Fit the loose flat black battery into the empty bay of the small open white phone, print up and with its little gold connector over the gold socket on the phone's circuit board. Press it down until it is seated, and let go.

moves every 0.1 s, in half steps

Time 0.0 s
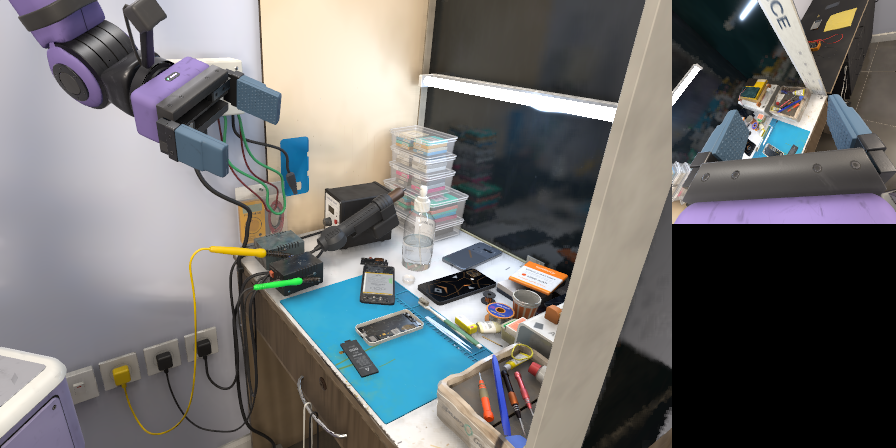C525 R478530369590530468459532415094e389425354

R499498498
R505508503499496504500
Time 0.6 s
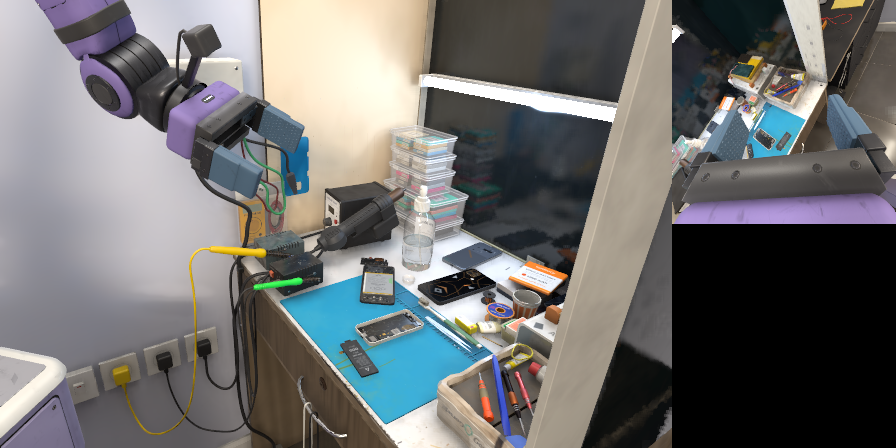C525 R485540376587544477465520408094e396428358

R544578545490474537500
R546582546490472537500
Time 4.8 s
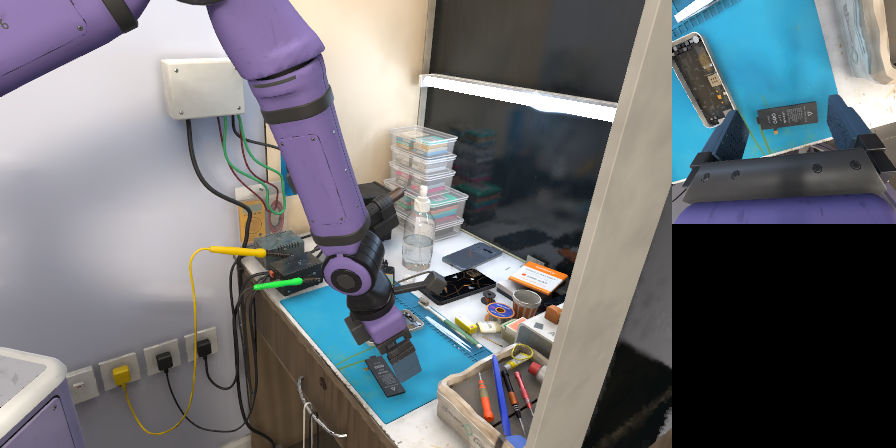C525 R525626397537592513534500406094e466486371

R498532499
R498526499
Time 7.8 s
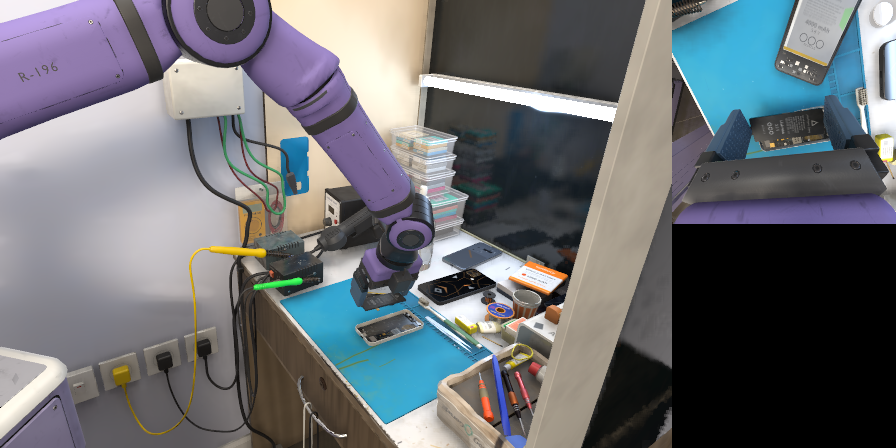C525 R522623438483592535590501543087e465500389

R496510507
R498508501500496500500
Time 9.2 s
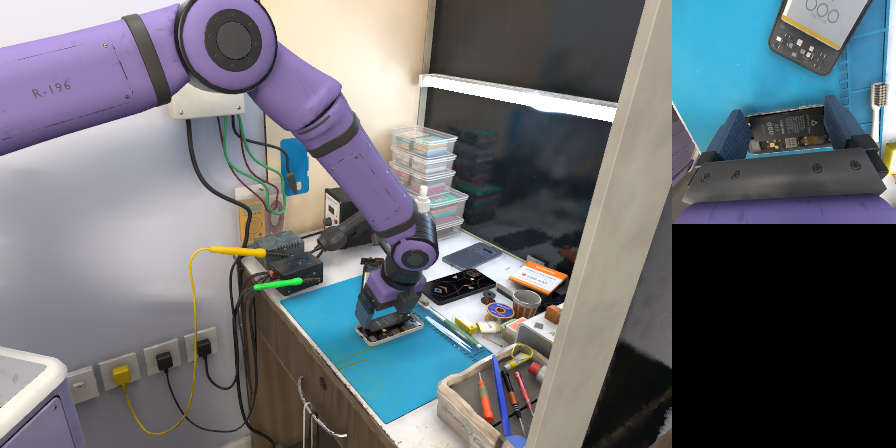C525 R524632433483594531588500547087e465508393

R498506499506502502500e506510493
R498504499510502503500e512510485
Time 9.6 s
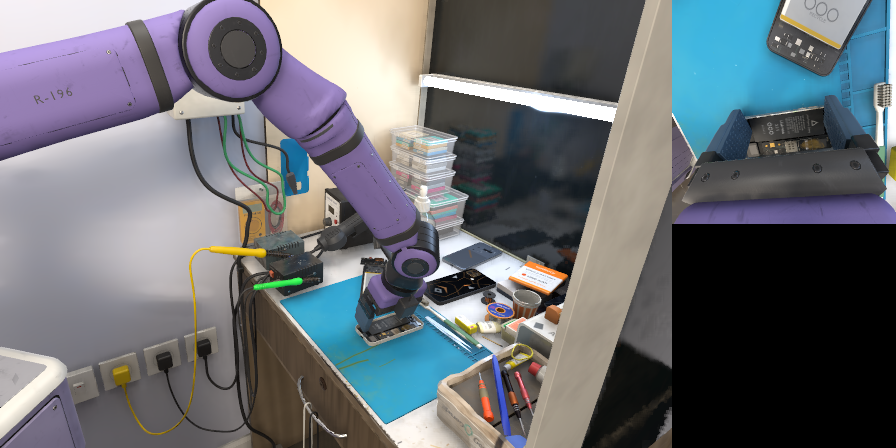C525 R524634433482592535589500546087e467510391

R498506499
hold
R496500499
R496492499
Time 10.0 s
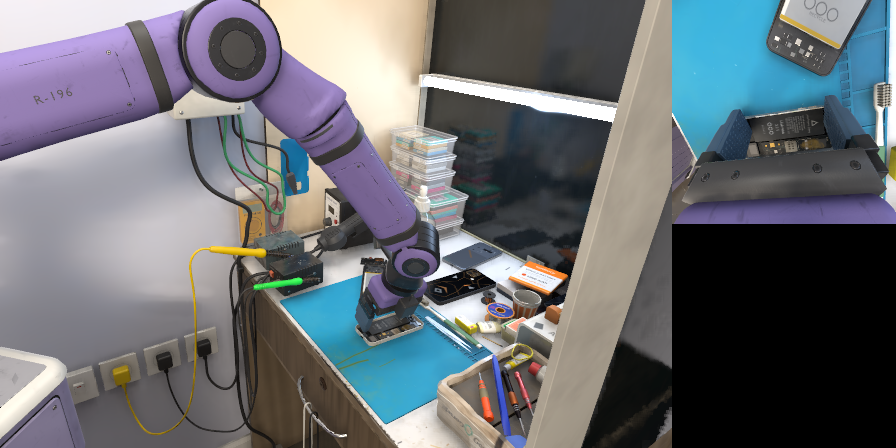C525 R524634433482592534589500546087e467510391

R498490499
hold
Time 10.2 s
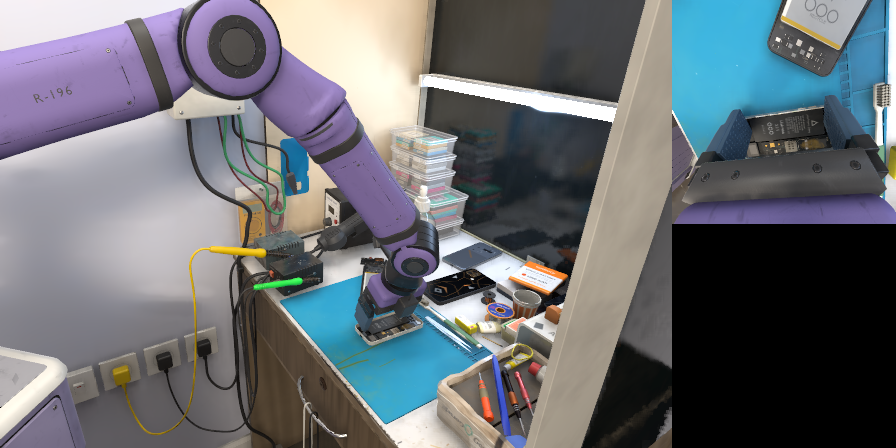C525 R524633433482592535589500546087e467510391

R499494498
hold
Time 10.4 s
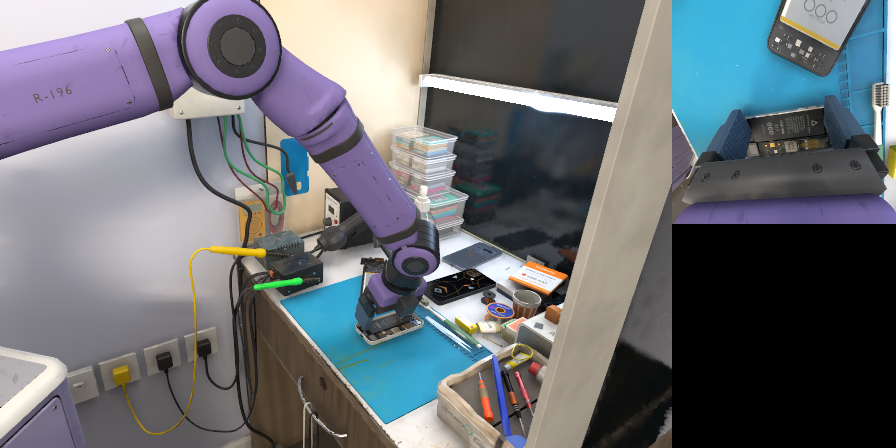C525 R524633433482592535589500546087e467509391

hold
hold
R498500499
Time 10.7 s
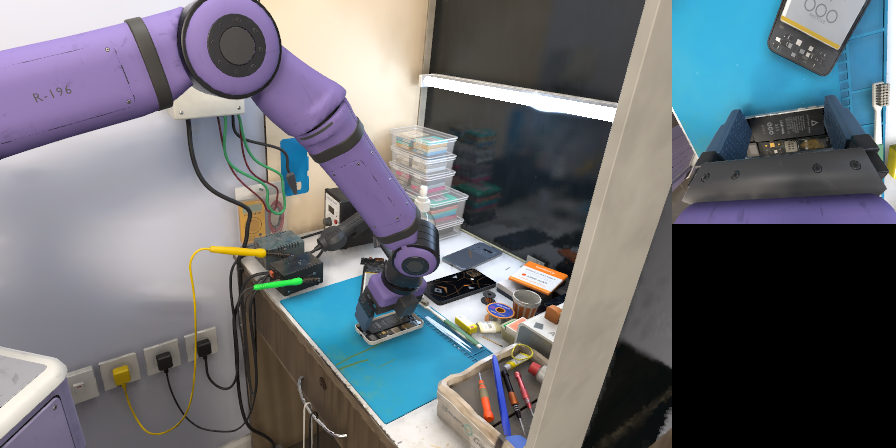C525 R524633433482592535589500546087e467509391

R498504499500498500510
R498502499500498500504
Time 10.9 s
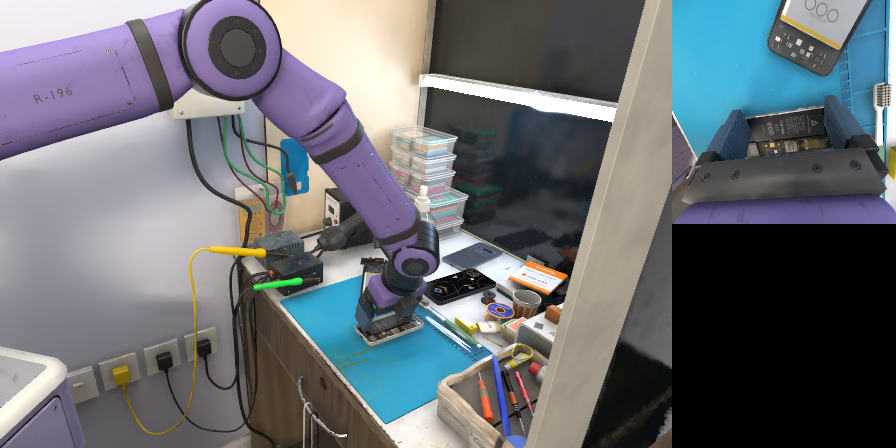C525 R524634433482592535588500547094e467510391

R499498498500500500500
hold
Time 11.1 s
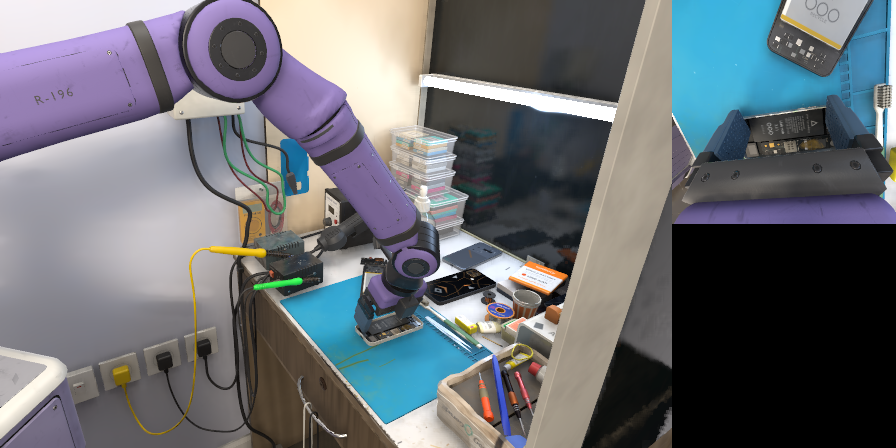C525 R524634433482592534588500547091e467510391

hold
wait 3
R498482499
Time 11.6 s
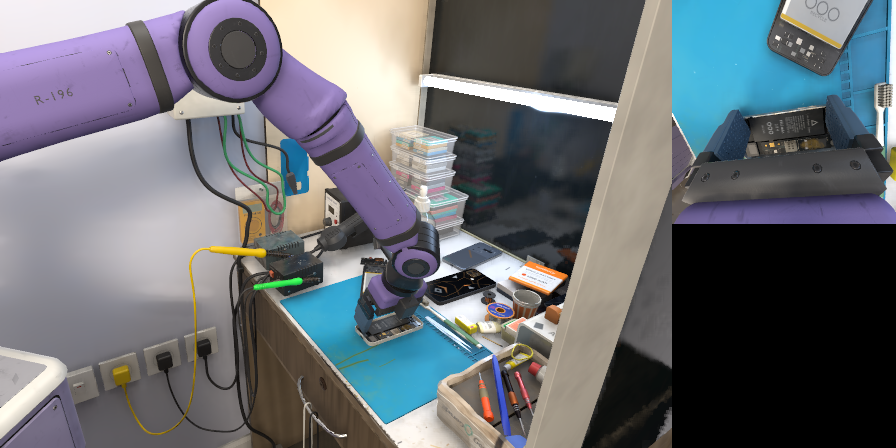C525 R524634433482592534588500547091e467510391

R498462499500502500500
R496440499500510500500
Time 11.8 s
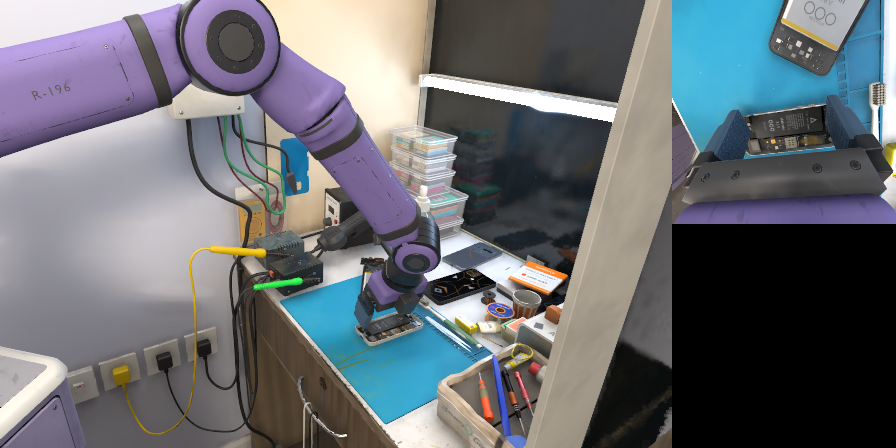C525 R524630433482592535589500546091e466507391

R491428495500518500503
R482418489500526500500
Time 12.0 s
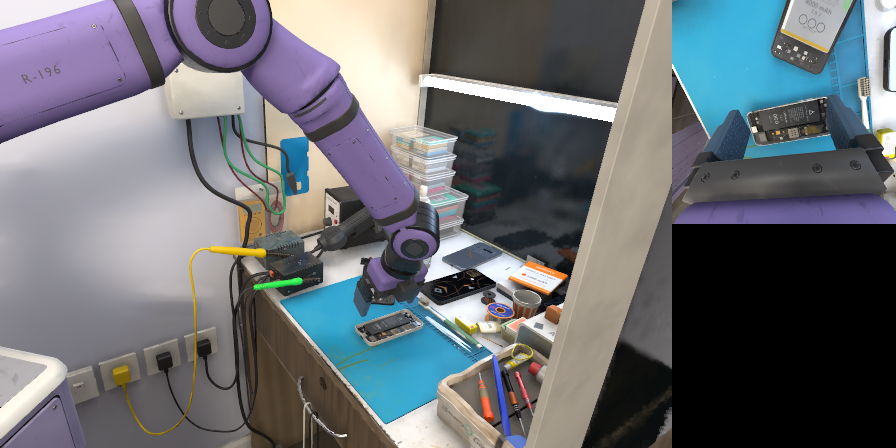C525 R523623433484592536591500541094e464500390

R475416485500532500500
R472430482500530500500
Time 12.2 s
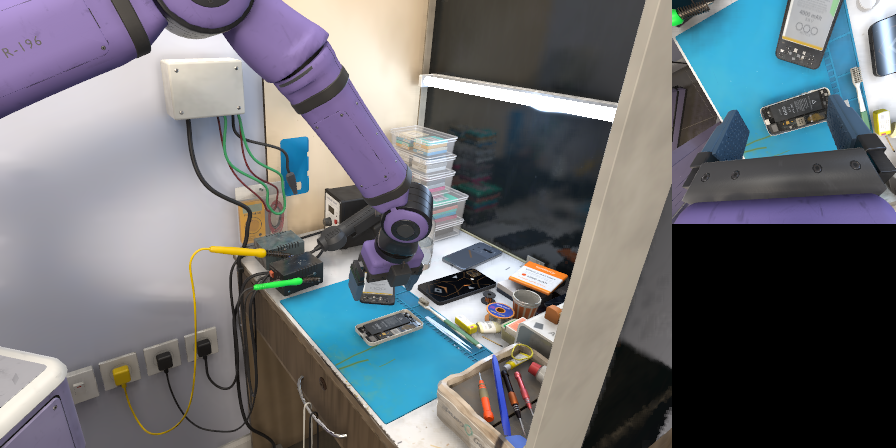C525 R521614432489592537596500529094e460490389

R474448483500522500500
R483472487500512500500
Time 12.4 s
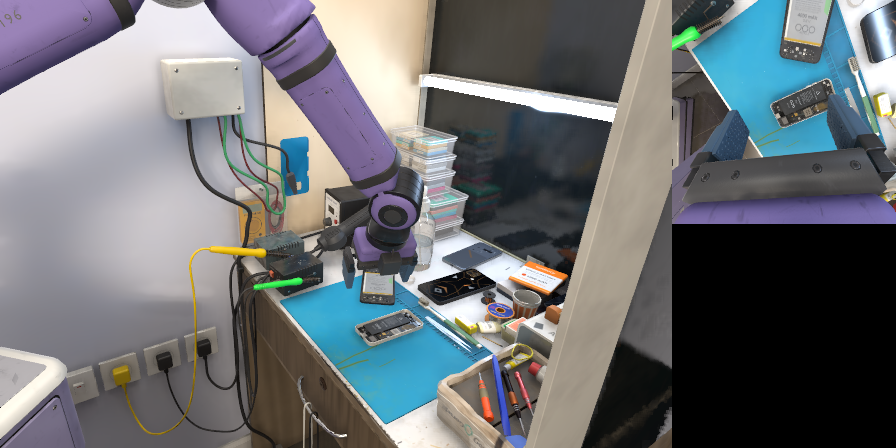C525 R518608430492592538598500520094e456484388

R493488496
hold
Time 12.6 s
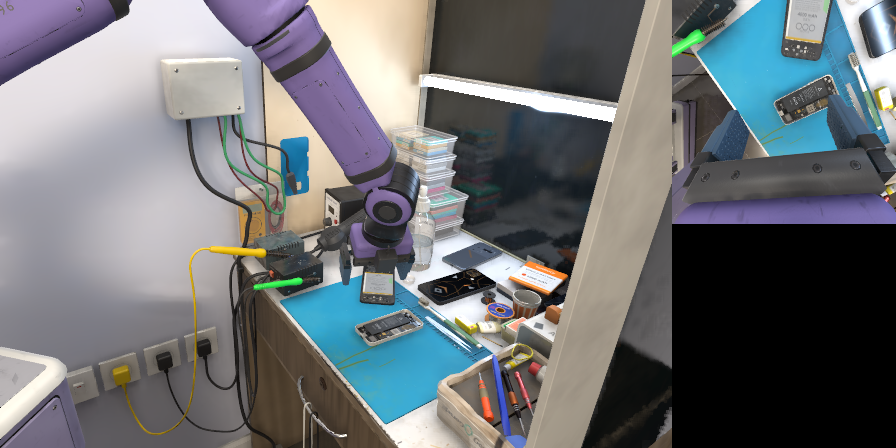C525 R517607429493592538598500518094e456482388

hold
hold
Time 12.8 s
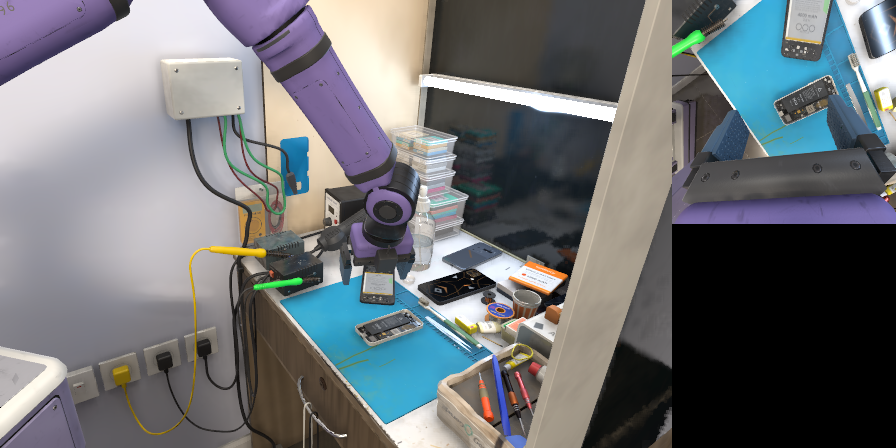C525 R518607429493592538598500519094e456482388

hold
hold
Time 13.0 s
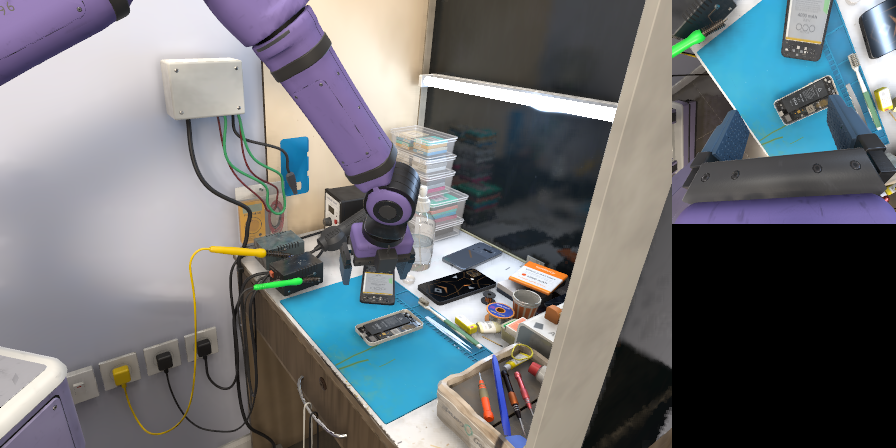C525 R518607429493592538598500519094e456482388

hold
hold
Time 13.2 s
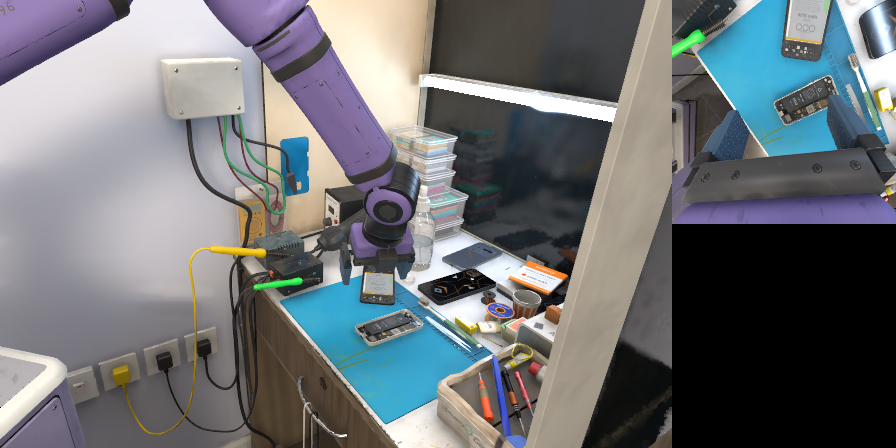C525 R518607429493592538598500519094e456482388

hold
hold
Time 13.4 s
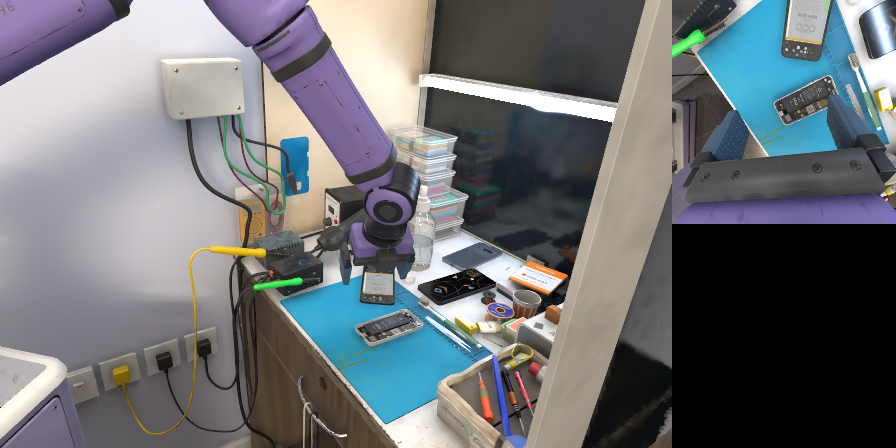C525 R518607429493592538598500519094e456482388

done
